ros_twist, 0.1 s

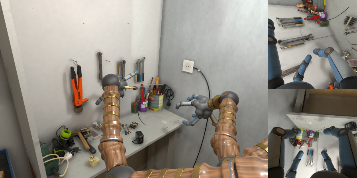R 650 -258 180, 80 -7 -60, 44 75 50, 110, tips 0 -65 179, 65 0 179, 0 65 179, -65 0 179. L 955 37 310, 68 -59 -43, -67 -27 -69, 15, tips 0 17 179, 146 0 157, 0 -17 179, -146 0 157. Camera 144 607 694, 70 -61 -37, -65 -76 2

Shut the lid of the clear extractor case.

right_twist: {linear: {x: 0.005, y: -0.006, z: -0.057}, angular: {x: 0.00, y: 0.00, z: 0.00}}
right_gripper: {position: 0.110}
right_thumb: {thumb_x: 0.000, thumb_y: 0.000, thumb_z: 0.000}
right_index: {index_x: 0.000, index_y: 0.000, index_z: 0.000}
right_middle: {middle_x: 0.000, middle_y: 0.000, middle_z: 0.000}
right_ring: {ring_x: 0.000, ring_y: 0.000, ring_z: 0.000}
left_twist: {linear: {x: -0.003, y: 0.003, z: -0.052}, angular: {x: 0.00, y: 0.00, z: 0.00}}
left_gripper: {position: 0.015}
left_thumb: {thumb_x: 0.000, thumb_y: 0.000, thumb_z: 0.000}
left_index: {index_x: 0.000, index_y: 0.000, index_z: 0.000}
left_middle: {middle_x: 0.000, middle_y: 0.000, middle_z: 0.000}
left_ring: {ring_x: 0.000, ring_y: 0.000, ring_z: 0.000}
